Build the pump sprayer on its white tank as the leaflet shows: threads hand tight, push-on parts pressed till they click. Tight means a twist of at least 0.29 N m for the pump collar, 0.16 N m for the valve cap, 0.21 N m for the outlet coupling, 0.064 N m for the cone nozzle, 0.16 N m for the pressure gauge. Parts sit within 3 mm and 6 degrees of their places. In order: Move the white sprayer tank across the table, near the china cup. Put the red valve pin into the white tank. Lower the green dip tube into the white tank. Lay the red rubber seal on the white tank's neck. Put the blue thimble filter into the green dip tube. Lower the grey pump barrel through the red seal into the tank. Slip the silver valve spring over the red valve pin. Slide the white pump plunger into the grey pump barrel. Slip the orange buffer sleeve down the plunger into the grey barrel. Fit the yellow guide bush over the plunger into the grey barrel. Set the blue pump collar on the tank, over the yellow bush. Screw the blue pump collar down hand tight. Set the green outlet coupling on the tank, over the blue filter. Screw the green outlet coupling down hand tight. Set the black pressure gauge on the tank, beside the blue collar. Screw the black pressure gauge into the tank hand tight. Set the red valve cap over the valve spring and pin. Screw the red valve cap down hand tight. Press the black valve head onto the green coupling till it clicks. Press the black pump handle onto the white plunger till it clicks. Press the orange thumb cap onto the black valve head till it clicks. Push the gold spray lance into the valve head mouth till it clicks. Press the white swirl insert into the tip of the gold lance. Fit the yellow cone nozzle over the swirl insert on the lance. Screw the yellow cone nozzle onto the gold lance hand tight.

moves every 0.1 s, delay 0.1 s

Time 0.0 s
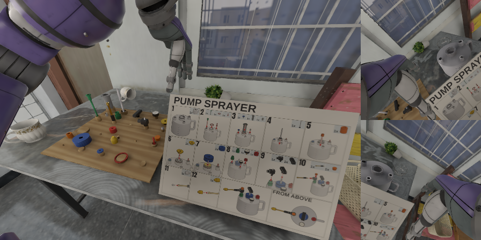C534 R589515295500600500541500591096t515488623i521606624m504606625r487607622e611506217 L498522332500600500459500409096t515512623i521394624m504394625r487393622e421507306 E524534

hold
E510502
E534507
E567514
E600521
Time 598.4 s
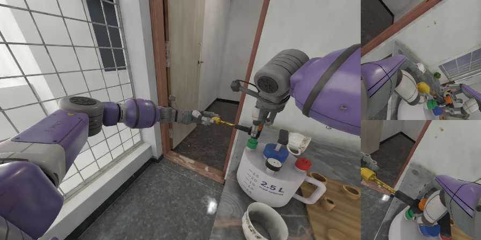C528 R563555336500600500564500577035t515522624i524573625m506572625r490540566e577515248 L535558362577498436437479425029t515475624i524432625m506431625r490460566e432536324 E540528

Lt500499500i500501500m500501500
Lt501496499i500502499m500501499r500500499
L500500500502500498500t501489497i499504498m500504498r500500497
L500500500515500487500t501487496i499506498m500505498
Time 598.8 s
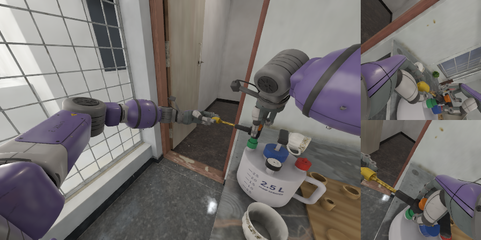C528 R563555336500600500564500577035t515522624i524573625m506572625r490540566e577515248 L535558361575497434435479427022t515472624i524436625m506435625r490460566e433536324 E540528

L500500500528499475500t501491498i499504499m500503499r500500497
L500500500536498468500t501491498i499506499m500504499r500500497e518533501
L500499500539498466500t501489497i499507498m500505498
L500499500538498466500t501487496i499508498m500506498r500499497
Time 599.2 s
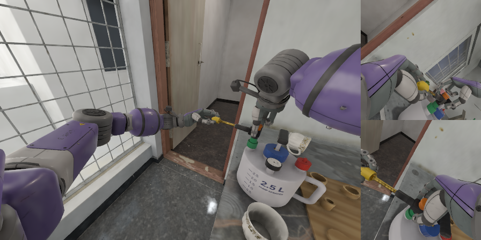C528 R563555336500600500564500577035t515522624i524573625m506572625r490540566e577515248 L535558361575497434437526427018t515469624i524436625m506437624r490460562e437546324 E540528

L499500500533498469500t501486496i499508498r500499497
L499501499520499481500t501485496i499509498m499507498
Lr500499497
Lt500488497i499508498m500506498
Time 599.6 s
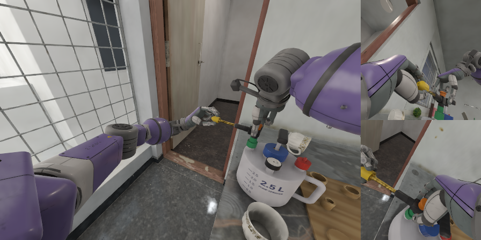C528 R563555336500600500564500577035t515522624i524573625m506572625r490540566e577515247 L534558361576497435460577451017t515469624i524436625m506437624r490459558e454557324 E540528

Lt500491497i499506498m500504498r500499498
Lr500498499
Lt500494498i499504499m500502499r500499500
L500500500501500499500t500499500i500501500m500501500r500501501
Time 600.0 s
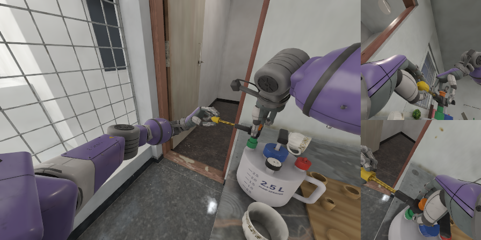C528 R563555336500600500564500577035t515522624i524573625m506572625r490540566e577515248 L535557361575497434461578451018t515470624i524437625m506438624r490457556e454557324 E540528

Lt500501500i500499500m500499500
L501500500500500500500t500501500i500498500m500499500
Lt500501500i500498500m500498500
L500499500t500502500i500497500m500497500
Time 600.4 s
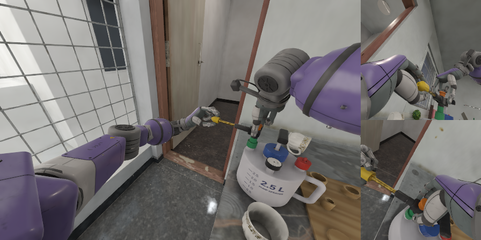C528 R563555336500600500564500577035t515522624i524573625m506572625r490540566e577515248 L535558361575497434461578452022t515472624i524435625m506436625r490459557e455557324 E540528

L500499500494500505500t500505500i500496500m500495500r500501503
L500500501481501517500t500504500r500501505
L500500501469502527500m500497501r500501506e456473501
L500500500463502533500i500499500r500500506
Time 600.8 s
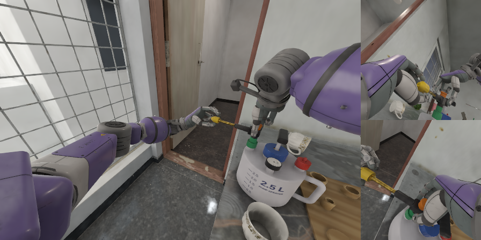C528 R563555336500600500564500577035t515522624i524573625m506572625r490540566e577515248 L535557361575497434449560439030t515476624i524431625m506431625r490460560e448555324 E540528

L500502500461501535500
L499502501463501534500
L499501501470500527500
L499500501484500515500
